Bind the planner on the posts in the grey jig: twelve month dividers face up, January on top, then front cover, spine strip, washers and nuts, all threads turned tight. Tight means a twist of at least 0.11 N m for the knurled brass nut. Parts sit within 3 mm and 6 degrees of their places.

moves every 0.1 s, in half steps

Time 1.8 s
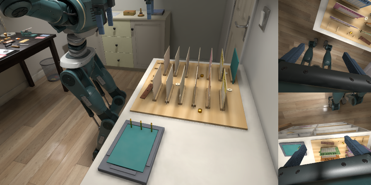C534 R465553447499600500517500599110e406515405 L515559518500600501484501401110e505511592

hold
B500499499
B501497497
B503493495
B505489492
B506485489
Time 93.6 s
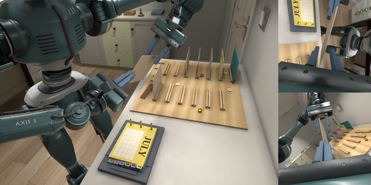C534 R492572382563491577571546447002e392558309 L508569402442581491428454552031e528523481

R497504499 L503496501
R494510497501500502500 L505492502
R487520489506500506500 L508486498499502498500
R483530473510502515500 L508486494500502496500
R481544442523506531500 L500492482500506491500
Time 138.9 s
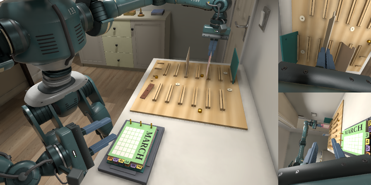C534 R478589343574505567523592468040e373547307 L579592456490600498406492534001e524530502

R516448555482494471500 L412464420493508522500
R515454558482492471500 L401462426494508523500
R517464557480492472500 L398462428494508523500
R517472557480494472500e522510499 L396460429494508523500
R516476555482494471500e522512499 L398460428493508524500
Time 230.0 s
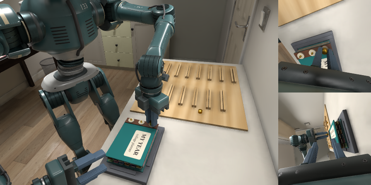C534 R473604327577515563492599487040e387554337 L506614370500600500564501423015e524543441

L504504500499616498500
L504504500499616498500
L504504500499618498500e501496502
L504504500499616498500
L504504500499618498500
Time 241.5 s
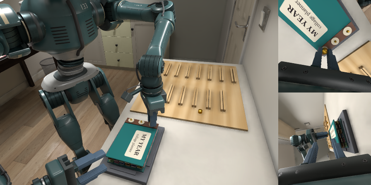C534 R473604327577515563492599487040e388554337 L507614370500600500486500599015e524540441

L502500499499616498500
L502502499499616498500
L502502499499614498500e500500500
L502502499499616498500
L502502499499616498500
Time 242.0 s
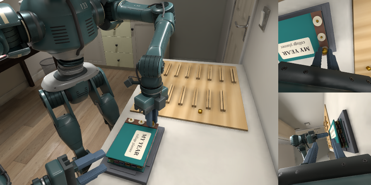C534 R473604327577515563492599487040e388554337 L507614370500600501578500562015e524541441

L503502501497616499500
L503502501497614499500
L503502501499614498500
L504502498499614498500
L504502500499614498500
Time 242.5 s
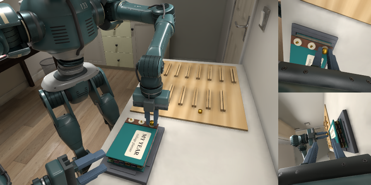C534 R473604327577515563492599487040e388554337 L507614370500600501593501464015e524543441

L504504500497616499500
L504504500497616499500
L504504500499618498500
L504504498499616498500
L504504498499614498500
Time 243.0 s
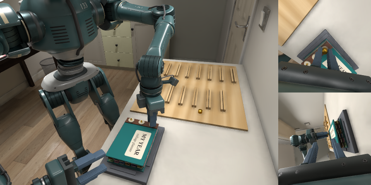C534 R473604327577515563492599487040e388554337 L507614370500600501526501403015e524544441

L504504500497616499500
L504504500497616499500
L504504498497614499500
L504504498499616498500
L504504498499616498500
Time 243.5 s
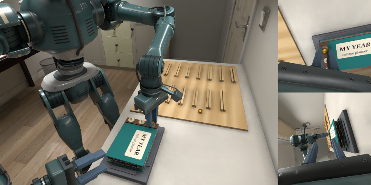C534 R473604327577515563492599487040e388554337 L507614370500600501423500436015e524545441

L504504498497614499500
L504504498497594499500e502496499
L504504498499572498500
L502504499499540498500
hold
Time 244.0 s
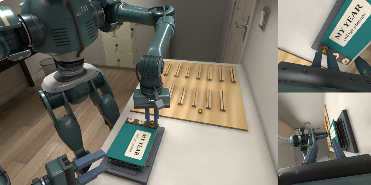C534 R473604327577515563492599487040e387554337 L507614370500600500400500505015e524544441

hold
L504502498500500500500
hold
hold
L502504499499482498510
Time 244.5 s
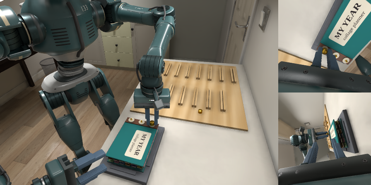C534 R473604327577515563492599487040e387554337 L507614370499600500400499507015e524544441

L502504499499460498507
L502502499500426500500
L499500498500398500500
L497498499500382500500
L498498501500380500500
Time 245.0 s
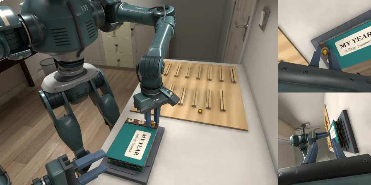C534 R473604327577515563492599487040e387554337 L507615370500600500420500440022e524544441

L500500500501382502500
L500500500501380502500
L500500500501380502500
L500500500500380500500e500490500
L500500500500378500500
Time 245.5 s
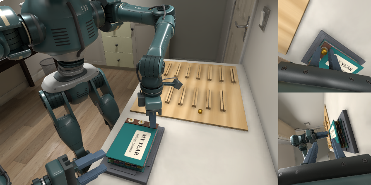C534 R473604327577515563492599487040e387554337 L507615370500600500515500401022e524543441

L498500501500382500500
L500500500501380502500
L500498500501380502500
L500498500500380500500
Re499500498 L500500500500382500500e499488498
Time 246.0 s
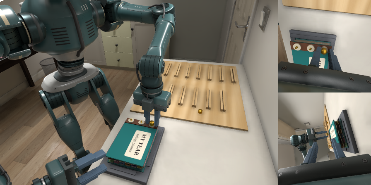C534 R473604327576515563492599487040e387554337 L507614370500600500594500466022e524542441

L500500500500380500500
L500500500501380502500
L500498500501378502500
L500500500501380502500
L499500498500380500500
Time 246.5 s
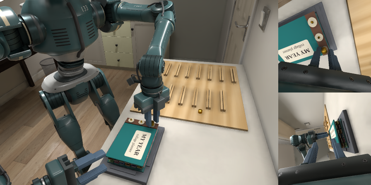C534 R473604327577515563492599487040e387554337 L507614370500600500574500567022e524540441

L500500500500384500500
L500500500500400500500
L500500500501428502478
L500500500501476502500
L500500500502522499500
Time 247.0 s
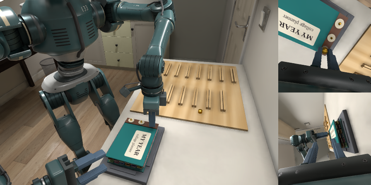C534 R473604327577515563492599487040e387554337 L507614370500600500512500599015e523539441

L500500500499568498500
L500500500499602498500
L500502500500618500500
L501502502502618499500
L501502502499620498500e501498502
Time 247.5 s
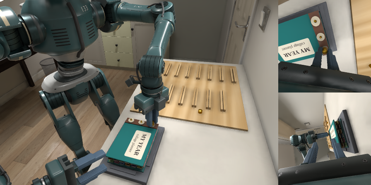C534 R473604327577515563492599487040e387554337 L507614370499600500582500557015e524541441

L501502502499620498500
L503502501499622498500
L503502501499622498500
L503502501499618498500
L504502500499618498500
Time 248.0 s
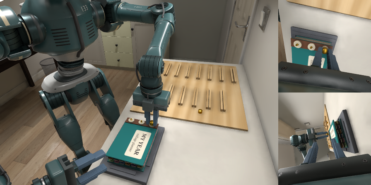C534 R473604327577515563492599487040e387554337 L506614370500600501589501454015e524542441

L504504500497620499500
L504504500497622499500
L506504499497622499500
L505504497497618499500
L505504497497620499500
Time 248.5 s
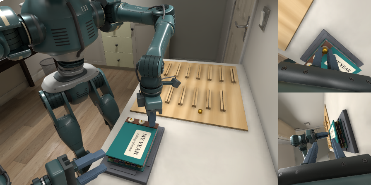C534 R473604327577515563492599487040e387554337 L506614370499600501512501401015e524544441

L505504497497620499500
L505504497497622499500e502498504
L505504497497620499500
L504504495496620500500
L504504495496616500500
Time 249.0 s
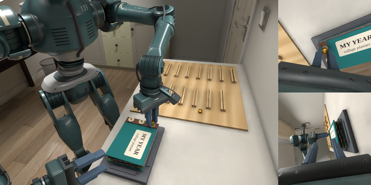C534 R473604327577515563492599487040e387554337 L507614370500600501418500442015e524544441

L503504496497598499500
L503504496497576499500
L502504495497542499500
L502504495497516499500
hold
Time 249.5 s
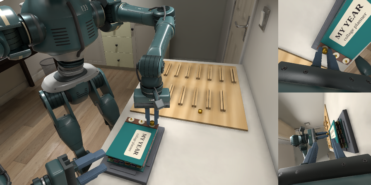C534 R473604327577515563492599487040e387554337 L507614370500600501400500505015e524545442

hold
L502504495498500501510
L502504495498498501508
L501502497
L500498500499500498500
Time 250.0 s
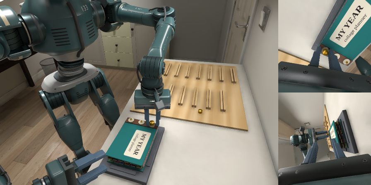C534 R473604326577515563492599487040e387554337 L507615370499600500400499505023e524545441

L500498500499500498506
L500492500
L504482503500496500500
L519472510500484500500
L538468520500466500500
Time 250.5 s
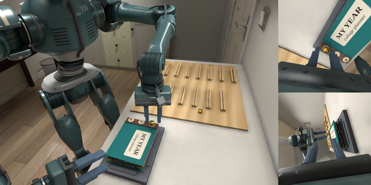C534 R473604327577515563492599487040e387554337 L508612370500600500400500503029e526543443

L565480536501444502500
L586492547501424502500
L602506554500410500500
L605512557500404500500e534494559
L605520557501404502500
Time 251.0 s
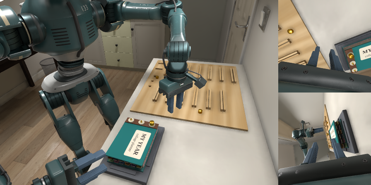C534 R473604327577515563492599487040e387554337 L530610383500600500422500437029e534541457

L605522557500408500500
L596530553500420500500
L586534547500432500500
L564530534500452500500
L541522521500472500500
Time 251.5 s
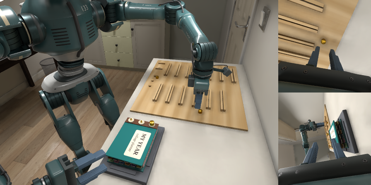C534 R473604327577515563492599487040e387554337 L554617396500600500478500402029e539544467

L519512510500488500500
hold
hold
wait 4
L499500498
hold
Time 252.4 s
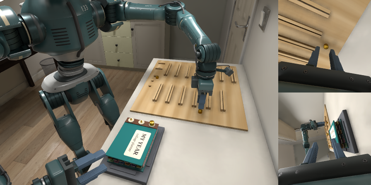C534 R473604327577515563492599487040e387554337 L556619397500600500483500401029e539545468

hold
hold
L501508497
L500518496
L502530495
L502534495
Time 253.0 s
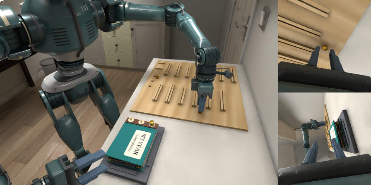C534 R473604327577515563492599487040e387554337 L556622396500600500483500401029e538547467

L501526497
L500514500
hold
hold
L500500500500500500471
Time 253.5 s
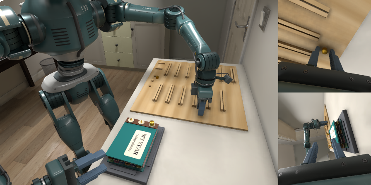C534 R473604327577515563492599487040e387554337 L556626396500600500483500401029e538549466

hold
hold
hold
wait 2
L500496500
L500488500
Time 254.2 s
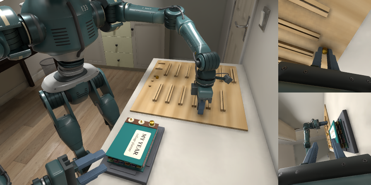C534 R473604327577515563492599487040e387554337 L556626396500600500483500401015e538549466

L499474498500498500500
L495462498500492500500
L482454496500472500500
L466454491500448500500
L449460484501422502500
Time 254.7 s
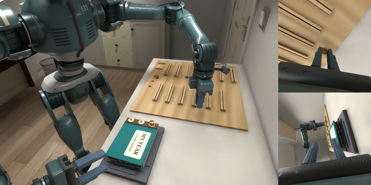C534 R473604327577515563492599487040e387554337 L552616395500600499503499400015e539544467

L437468479501404502500e495474487
L430474479501394502500e493474483
L431480480501394502500e492480481
L431486480501392502500e490484478
L431490480501390502500
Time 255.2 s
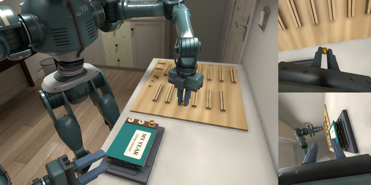C534 R473604327577515563492599487040e387554337 L537610390500600500575500434015e537538463

L431494480500390500500
L433498481500390500500
L433498481501392502500
L432498480501390502500
L432496480500390500500
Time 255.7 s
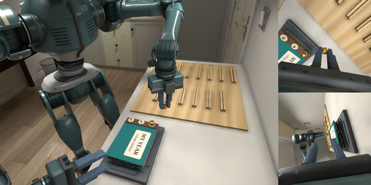C534 R473604327577515563492599487040e387554337 L517609384500600500594500535015e533536455

L432496480500390500500e478482467
L433496481499390503500
L433498481501392502500
L431498480501390502500
L430500479500392500500
